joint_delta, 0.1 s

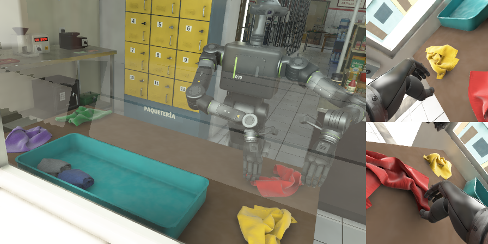R joints 60 -6 -89 74 26 -64 62, 448 193 819, 2 1 -100, 88 47 2, 35, tips 15 22 124, 21 72 125, 4 72 125, -13 73 122, -27 75 110. L joints 56 61 -52 85 69 -56 6, 562 395 942, 2 0 -100, -98 21 -2, 33, tips 15 -23 124, 21 -71 125, 4 -71 125, -12 -72 121, -28 -74 109. Torso joints 329. Base. Camera 1541 368 1463, -84 -40 -38, -46 88 9

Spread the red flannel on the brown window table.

R494500497494494507501501t499500500i500500500r500500500l500500500 Lt500500500i500500500m500500500r500500500l500500500 B500500500
